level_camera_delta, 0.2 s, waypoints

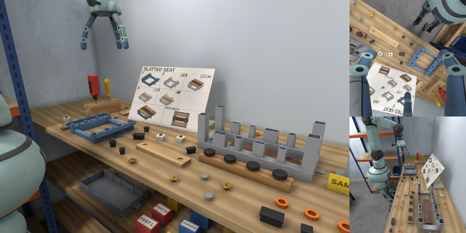R -213 -15 737, 0 100 0, -78 0 62, 142, tips 0 -80 147, 69 40 147, -69 40 147. Base. Camera 354, 0 30 95, 100 2 0

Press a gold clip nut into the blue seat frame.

R506517491500498500480t500511500i490495500m510495500 B500500500
